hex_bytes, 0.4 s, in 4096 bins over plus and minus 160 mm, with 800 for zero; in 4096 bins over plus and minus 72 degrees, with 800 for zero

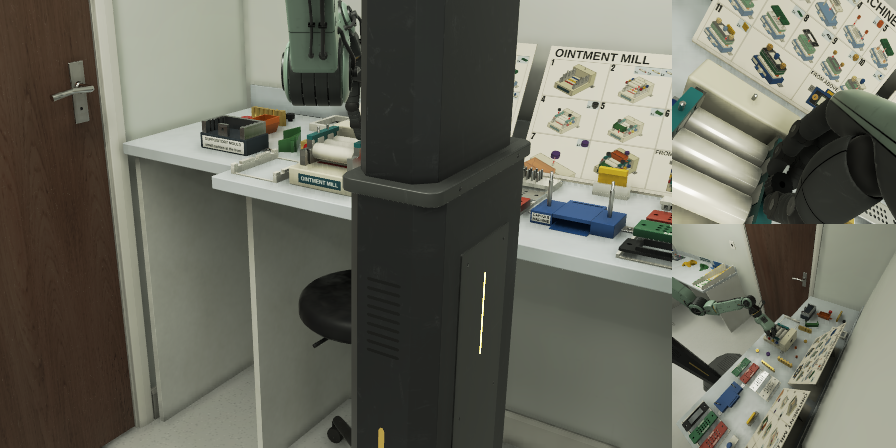R 59 409 1667, -1 100 0, 66 0 75, 14, tips 19 39 148, 31 73 150, 8 72 149, -14 52 67. Base. Camera 533, 0 35 94, 100 1 0

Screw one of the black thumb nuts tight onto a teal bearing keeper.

8077F98018017FBB44FFF800800800800800800800800800800800800800800800
